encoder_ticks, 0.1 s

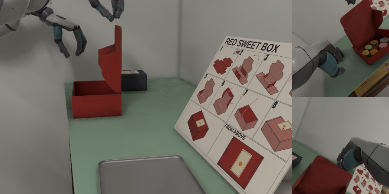R joints 71 8 -64 96 -3 -86 64, 786 169 325, 46 -1 -89, 89 0 46, 0, tips 22 46 153, 30 66 155, 6 67 155. L joints 19 40 4 112 45 -68 -1, 649 409 173, 16 -3 -99, -96 22 -17, 24, tips 21 -36 153, 30 -80 154, 5 -80 154. Torso joints 539. Base. Camera 616 -917 318, 25 94 -25, 97 -25 0
2854,2138,1324,3143,2013,1066,2771,0,22,46,153,30,66,155,6,67,155,2262,2505,2099,3322,2555,1274,2038,24,21,-36,153,30,-80,154,5,-80,154,539,0,0,2048

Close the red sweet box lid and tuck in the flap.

2860,2138,1327,3121,2016,1091,2771,0,22,51,153,30,65,155,6,65,155,2262,2505,2100,3324,2556,1273,2039,24,21,-36,153,30,-79,154,5,-80,154,539,0,0,2048
